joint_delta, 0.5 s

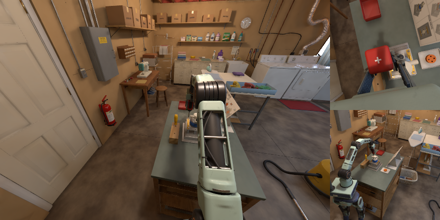R joints 10 48 -7 59 6 51 1, 750 -174 247, 37 -10 -93, -29 -96 -1, 41. Torso joints 446. Base. Camera 8 124 741, 82 -10 -56, -12 -99 0

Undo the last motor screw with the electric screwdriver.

R498506499512499479501490 B500500500
